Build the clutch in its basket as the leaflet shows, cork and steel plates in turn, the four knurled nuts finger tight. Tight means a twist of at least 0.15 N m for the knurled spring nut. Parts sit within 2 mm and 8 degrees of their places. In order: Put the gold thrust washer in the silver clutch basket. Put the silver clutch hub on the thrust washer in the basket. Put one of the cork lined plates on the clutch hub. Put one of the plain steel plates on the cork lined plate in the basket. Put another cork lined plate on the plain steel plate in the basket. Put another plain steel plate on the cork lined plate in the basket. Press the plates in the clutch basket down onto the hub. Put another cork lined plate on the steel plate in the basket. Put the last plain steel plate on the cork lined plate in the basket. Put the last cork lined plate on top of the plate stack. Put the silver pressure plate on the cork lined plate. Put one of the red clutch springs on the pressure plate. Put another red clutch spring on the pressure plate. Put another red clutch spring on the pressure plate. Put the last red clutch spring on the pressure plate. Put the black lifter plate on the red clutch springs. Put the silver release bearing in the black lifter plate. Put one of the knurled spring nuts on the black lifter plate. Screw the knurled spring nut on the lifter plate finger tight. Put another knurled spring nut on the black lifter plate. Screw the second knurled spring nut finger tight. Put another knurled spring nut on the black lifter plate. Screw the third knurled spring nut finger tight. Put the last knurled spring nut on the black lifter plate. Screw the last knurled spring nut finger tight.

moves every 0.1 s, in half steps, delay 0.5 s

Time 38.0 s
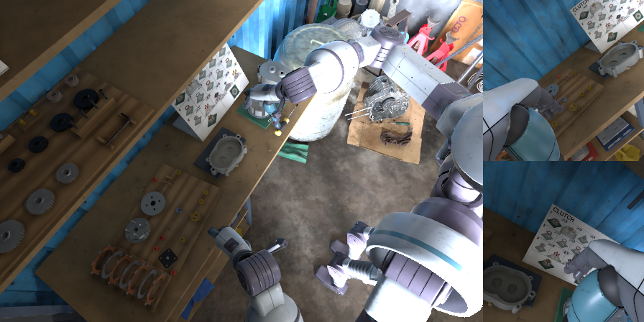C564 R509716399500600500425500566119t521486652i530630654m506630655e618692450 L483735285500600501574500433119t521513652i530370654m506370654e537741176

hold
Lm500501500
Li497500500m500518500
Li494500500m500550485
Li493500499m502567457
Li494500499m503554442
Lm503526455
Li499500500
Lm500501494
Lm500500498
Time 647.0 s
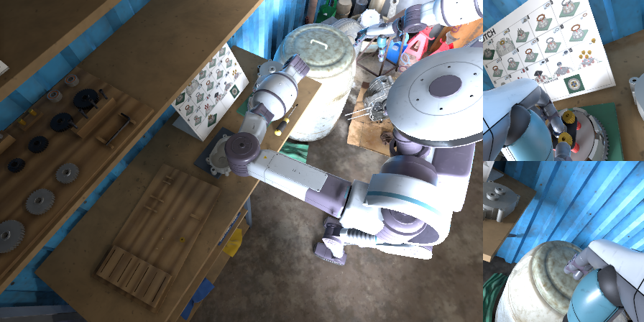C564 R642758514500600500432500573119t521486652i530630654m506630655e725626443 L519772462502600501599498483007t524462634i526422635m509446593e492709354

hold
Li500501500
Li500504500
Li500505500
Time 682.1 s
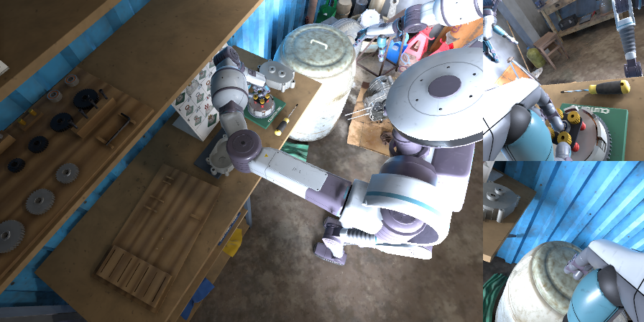C564 R642758514500600500432500573119t521486652i530630654m506630655e725626443 L505771463499600498402499480009t524462633i526421635m509445592e492709354

L502502498504440499500
L500498498504442499500
L502500498502444500500
L500498498500446500500e504450499
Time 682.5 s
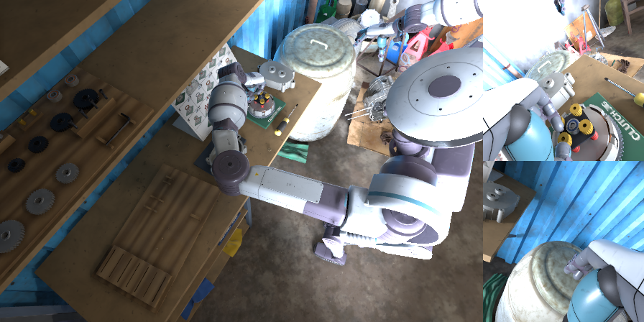C564 R642758514500600500432500573119t521486652i530630654m506630655e725625443 L505771463500600498432499426008t524462633i526421635m509445592e483702334

Re498498500 L502500498500446502500e500494498
L502504498500444502500e495540495
L500498500500432502500e496576499
L500504498500420502500e500606512
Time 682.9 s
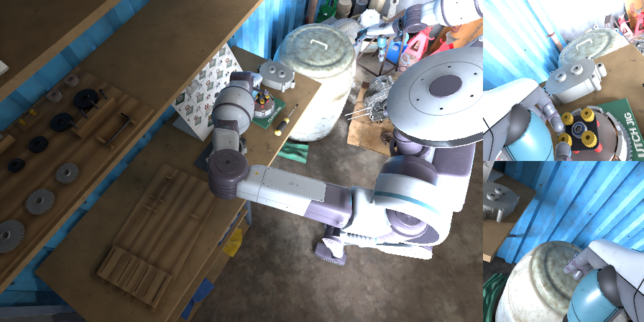C564 R642758514500600500432500573119t521486652i530630654m506630655e725626443 L505771463500600500478500402008t524462633i526421635m509445592e481688329

L500500498500410502500
L500502498498402502500
L504498499497394505500
L506500499497390505500e541506604
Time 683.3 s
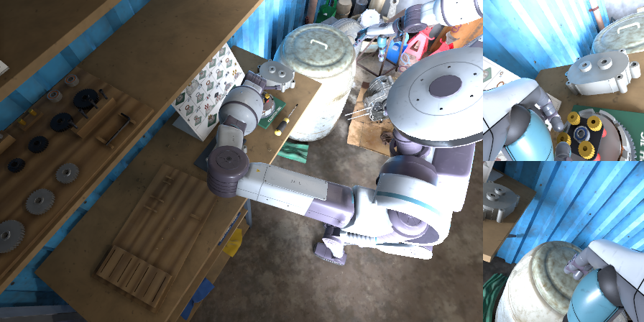C564 R642757514500600500432500573119t521486652i530630654m506630655e725625443 L505770462501600500517500401008t524462633i526421635m509445592e481685328

L506500501497388505500e551498613
L504498501494388503500e557500612
L506500501494398503500e557508599
L506506499494418503500e549502578
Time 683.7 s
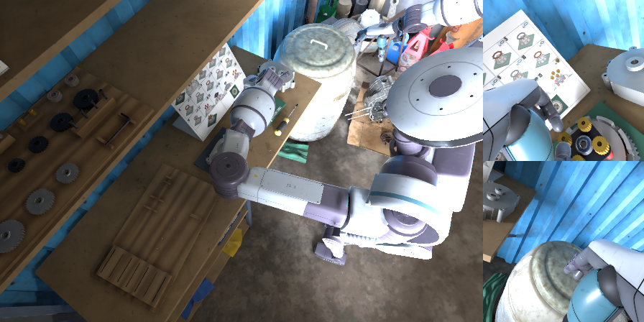C564 R642758514500600500432500573119t521486652i530630654m506630655e725626443 L504771461502600501571499430008t524462633i526421635m509445592e482700334

L504506499494446503500
L502504500496474501500
hold
hold
